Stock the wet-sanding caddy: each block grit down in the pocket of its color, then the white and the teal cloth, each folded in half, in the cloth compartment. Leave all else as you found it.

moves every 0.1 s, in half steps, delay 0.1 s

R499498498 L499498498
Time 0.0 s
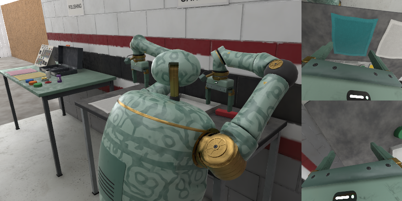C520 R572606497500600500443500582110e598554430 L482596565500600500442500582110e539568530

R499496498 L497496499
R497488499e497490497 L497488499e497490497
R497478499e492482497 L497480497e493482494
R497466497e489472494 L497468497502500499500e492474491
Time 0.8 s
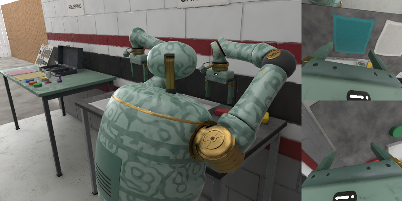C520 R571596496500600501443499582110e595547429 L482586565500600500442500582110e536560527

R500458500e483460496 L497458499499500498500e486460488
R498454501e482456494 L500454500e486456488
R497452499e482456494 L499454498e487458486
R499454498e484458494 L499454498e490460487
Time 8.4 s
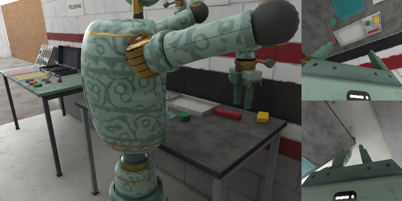C520 R577587444500600500528500404044e563515377 L540531603500600500485500599110e553506540

R489536453500572500500
R490538450500572500500
R490538452500572500500
R489538453500572500500
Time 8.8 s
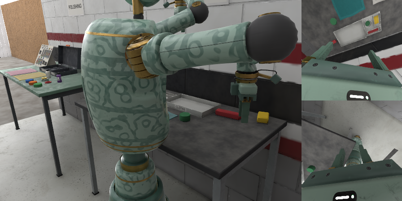C520 R575595434500600500476500403044e558521368 L540531603500600500485500599110e553506540

R489536453500572500500
R488538451500572500500
R490538452500570500500
R490538452500572500500
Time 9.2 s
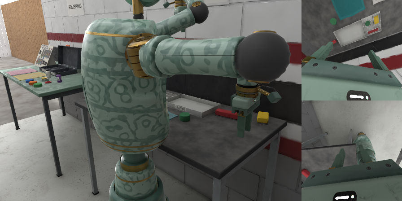C520 R572603424500600500431500428044e551529359 L540531603500600500485500599110e553506540

R488538451500574500500e460522467
R489536453500570500500e462516473
R490530461500558500500
R494522470500544500500
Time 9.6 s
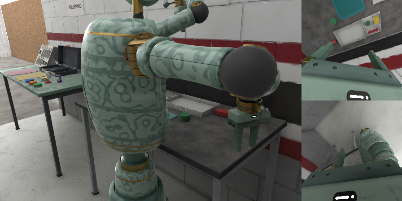C520 R570611415500600500404500470044e543534352 L540530603500600500485500599110e553506540

R496512484500524500500
hold
hold
hold
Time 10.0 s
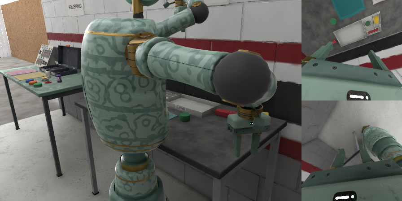C520 R570613412500600500401500485044e540536350 L540531603500600500485500599110e554506540

hold
L482500484
L465500469
L457498460
L458498462
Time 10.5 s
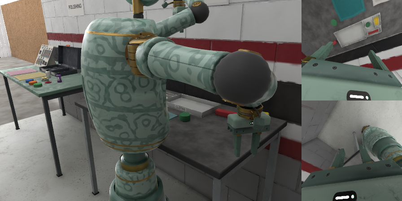C520 R570613412500600500401500485044e540535350 L537531600500600501485499599110e553506537

L475500476
L490500491
hold
hold
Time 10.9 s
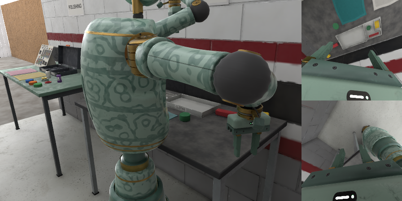C520 R570613412500600500401500485044e540535350 L531531595500600501485499599110e553505533

hold
hold
L498498501
hold
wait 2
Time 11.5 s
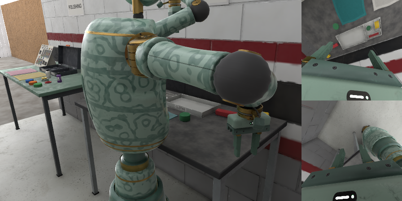C520 R570613412500600500401500485044e540535350 L531530595500600500485500599110e553505533

L498500501
L493498503501498502500
L484494504502496506500
L477488508507492510500
L470484511508490514500e508520518
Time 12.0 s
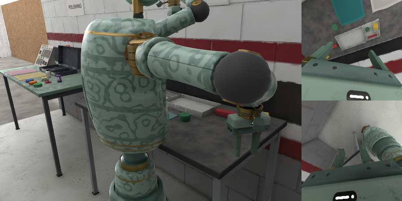C520 R570613412500600500401500485044e540535350 L529530596497600501483498598110e553505534

L460478513510486518500e511528526
L451474512512482523500e510532535
L447466509514480527500e511536532
L442458503518476532500e511544537
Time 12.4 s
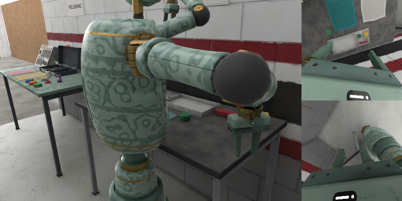C520 R570613412500600500401500485044e540536350 L520525598482598508473487595110e555510539

L442450496519474535500e509548542
L444444487522470541500e507554547
L450434474524466546500e505562548
L461430460526464550500e501566549
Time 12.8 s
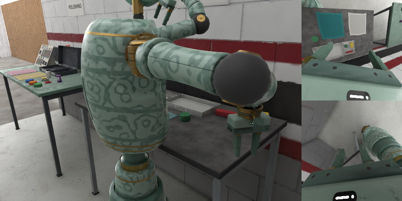C520 R570613412500600500401500485044e540536350 L509514596455588516461465585110e557519547

L477426445529462553500e497570549
L494428431532460556500e491576551
L515436418536458559500e485580556
L537450404539458562500e478584560
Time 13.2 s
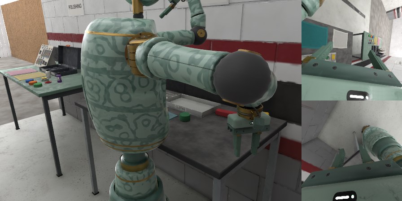C520 R570613412500600500401500485044e540535350 L506499584422561517461432562110e556533557

L561470394544458562500e470582558
L577496385547456560500e462582558
L582530376557452556500e452578562
L579568373567454550500e444570563
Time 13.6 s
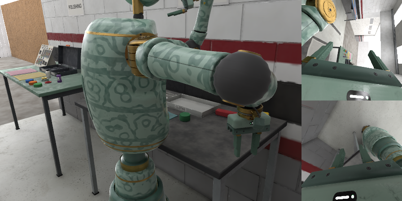C520 R570613412500600500401500485044e540536350 L519495562402518503483405526110e550550569

L574606377573456545500e440562563
L575646379580452540500e438560553
L578676386581448531500e446554536
L574696399581448522500e453548522
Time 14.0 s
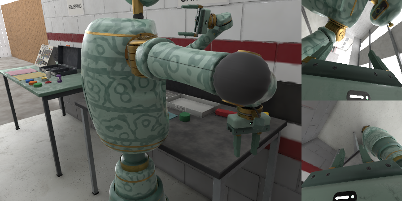C520 R570613412500600500401500485044e540536350 L535519537404492474515405473110e538564580

L562716417584452519500e456546514
L545728442586460513500e457542512
L526740463586468498500e464528513
L522732480574480460500e486500517
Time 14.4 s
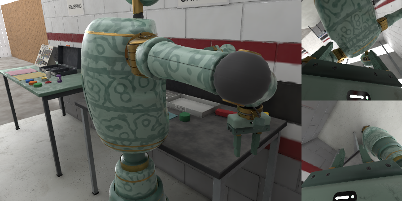C520 R570613412500600500401500485044e540535350 L546564521417506445540438433110e529574584

L532700499555500420500e506468519
L554660519539518403500e517452519
L568626538531528404500e517448519
L573600549527534415500e512454519
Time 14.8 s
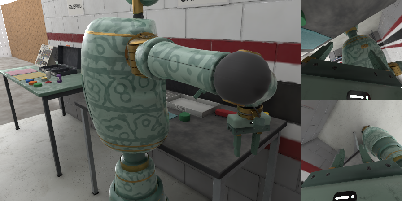C520 R570613412500600500401500485044e540535350 L554603522436564458509452413110e529570587

L577578554525538422500e508456518
L575556553523538432500e506460515
L571538550521538441500e504464514
L562524543517536454500e502472510
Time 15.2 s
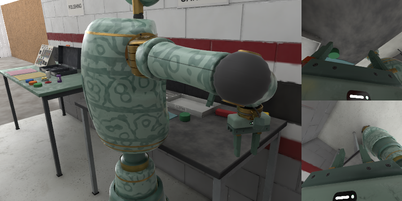C520 R570613412500600500401500485044e540536350 L569619533471594484464474410110e531561590

L552516535514532461500e501476508
L542508528513528469500e499478509
L530502520510520476500e499484507
L521500513506514484500e500490504
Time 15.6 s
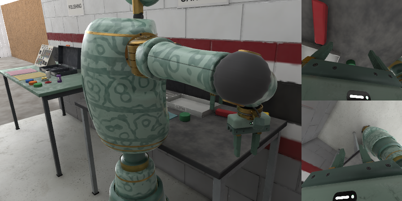C520 R570613412500600500401500485044e540536350 L579622540495600498441495420110e532555592

L511500506503508492500
hold
hold
hold
L514504513500500500462
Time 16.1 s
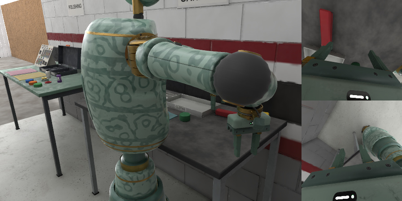C520 R570613412500600500401500485044e540536350 L582622541500600500437500423110e532554592

L532510530
L549516549
L559520557499500498500
L556522555
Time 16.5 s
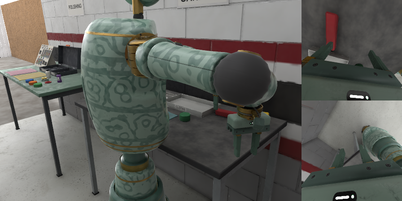C520 R570613412500600500401500485044e540536350 L587624546499600500436500423110e533554592

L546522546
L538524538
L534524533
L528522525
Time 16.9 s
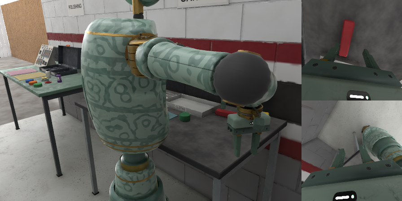C520 R570613412500600500401500485044e540536350 L598629556500600500436500423072e535556589

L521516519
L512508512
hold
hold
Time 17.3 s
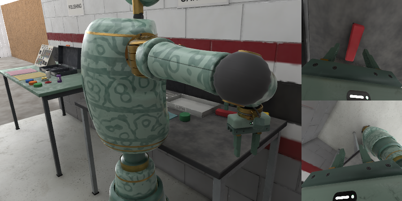C520 R570613412500600500401500485044e540536350 L602633561500600500436500423072e537557586

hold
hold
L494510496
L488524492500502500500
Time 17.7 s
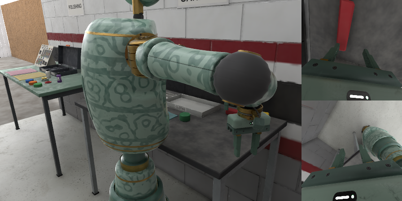C520 R570613412500600500401500485044e540536350 L602633561500600500436500423072e537557586

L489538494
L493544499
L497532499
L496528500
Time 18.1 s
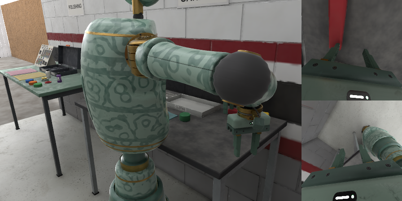C520 R569613412500600500401500485044e540536350 L601639560501600500436500423072e536560585

L496528500497500503460
L495526498495500504460
L491528493494500507475
hold
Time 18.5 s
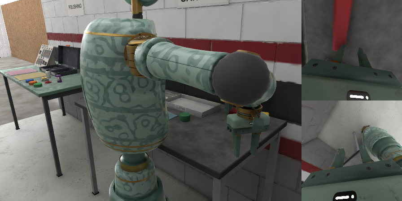C520 R569613412500600500401500485044e540536350 L601639560502600502436503423031e536560585

hold
hold
R503500503498502501500
R503500503
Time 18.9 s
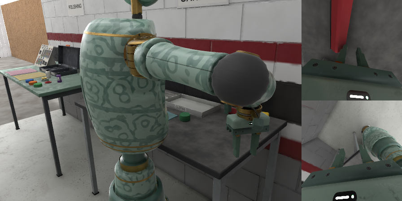C520 R569613411500600500401500485044e540536350 L600640558501600501436501423028e537561584

L505522511498502501500
hold
hold
L505522511498502501540
